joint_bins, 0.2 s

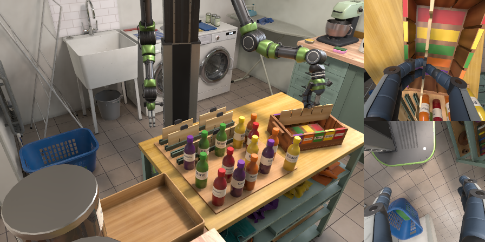R joints 3 -24 63 -2 -74 -1, 99 -224 696, 9 0 -100, 100 -1 9, 126, tips 0 -75 146, 12 74 147, -12 74 147. L joints 34 29 69 18 -68 148, 594 534 1039, -9 -1 -100, 99 8 -9, 0, tips 0 8 144, 12 -7 146, -12 -7 146. Torso joints 829. Base. Camera 1658 -284 1731, -82 14 -56, 16 99 1

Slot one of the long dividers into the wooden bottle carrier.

128 128 128 128 128 128 255 128 128 128 128 128 128 128 128 128 128 129 114 130 141 123 0 128 128 128 128 128 128 128 128 128 128 128 128 128
